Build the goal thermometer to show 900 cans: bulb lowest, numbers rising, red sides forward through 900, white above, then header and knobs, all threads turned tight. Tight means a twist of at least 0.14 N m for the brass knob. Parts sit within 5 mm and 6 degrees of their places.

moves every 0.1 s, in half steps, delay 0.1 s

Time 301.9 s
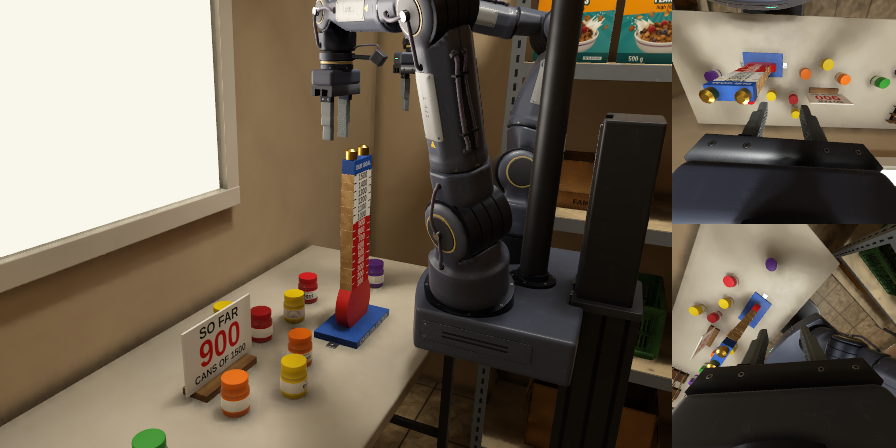C517 R547530581500600500596500528046e624485578 L498538519500600501452500412046e533482450

L473496446498478501500
L485498467
L495500485
L499500494500500500500
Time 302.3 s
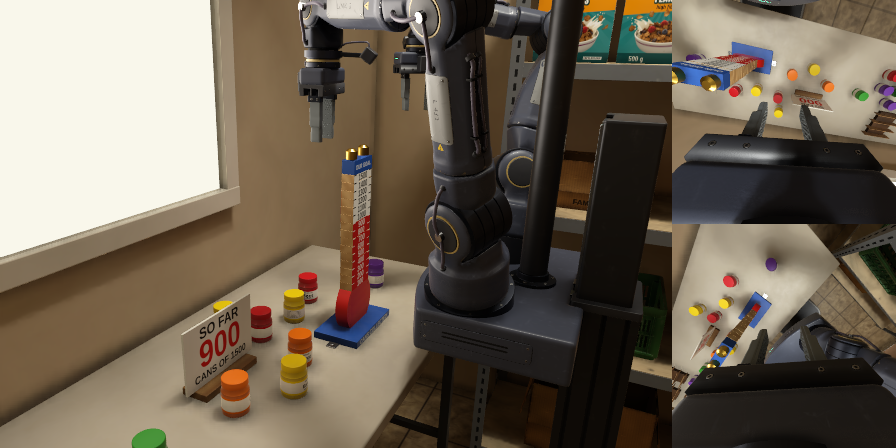C517 R547530581500600500596500528046e624485578 L493538508500600500464500407046e537482444

hold
hold
hold
hold
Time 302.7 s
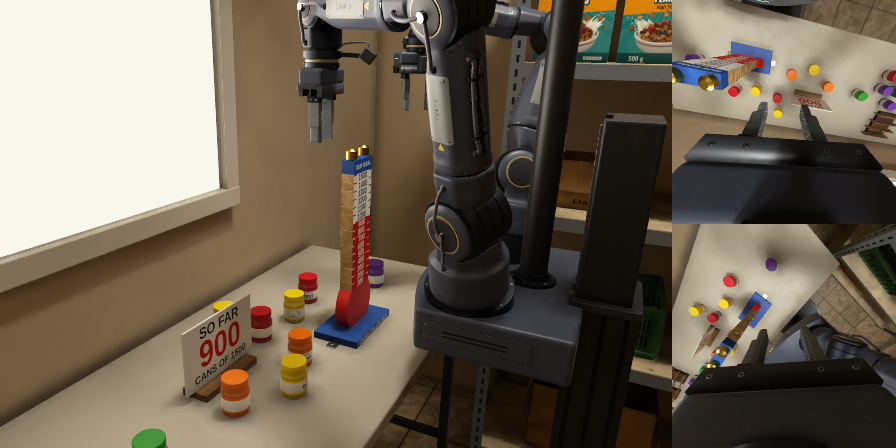C517 R547530581500600500596500528046e624485578 L492538508500600500464500407046e537482444

hold
hold
hold
hold
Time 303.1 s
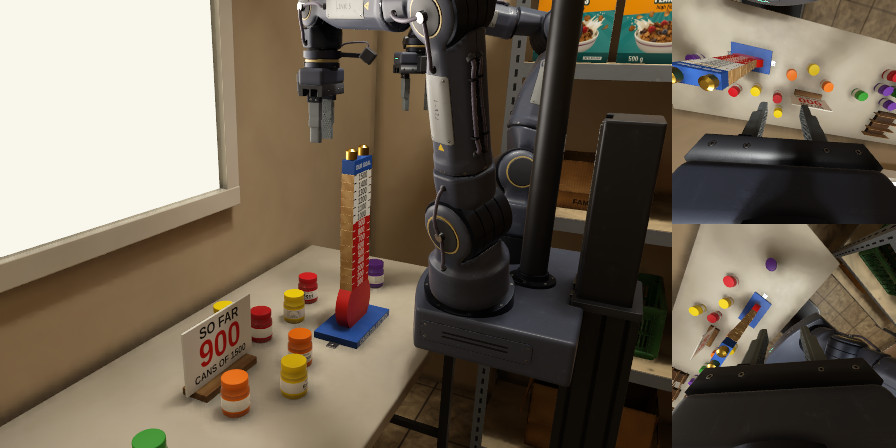C517 R547530581500600500596500528046e624485578 L492538508500600500464500407046e537482444

hold
hold
hold
hold
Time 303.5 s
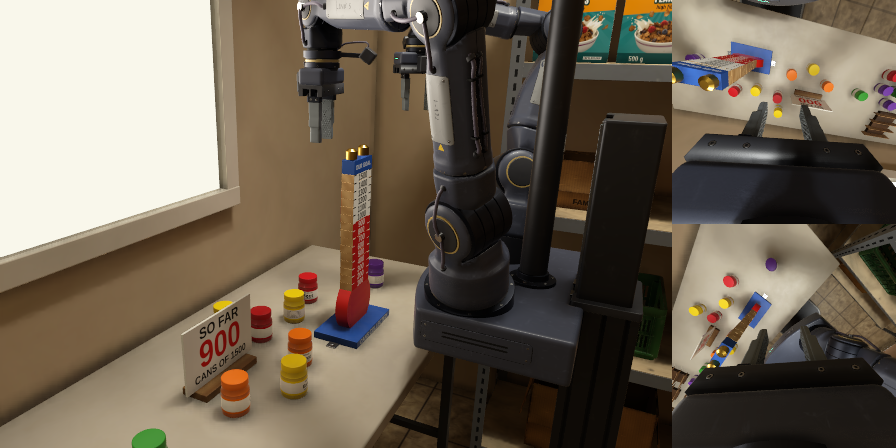C517 R547530581500600500596500528046e624485578 L492538508500600500464500407046e537482444

done
